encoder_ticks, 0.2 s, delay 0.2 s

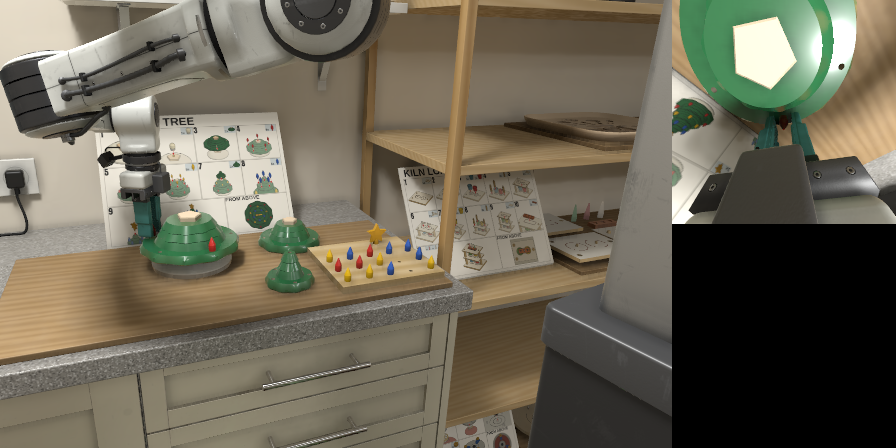R joints -47 73 95 69 -76 -79 108, 881 78 79, 0 -1 -100, -75 66 0, 22. Torso joints 592. Base. Camera -157 291 450, 80 -50 -34, -52 -85 2
1511,2880,3131,2831,1179,1144,3277,22,592,0,0,2048

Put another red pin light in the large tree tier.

1506,2907,3134,2851,1156,1136,3265,22,594,0,0,2048
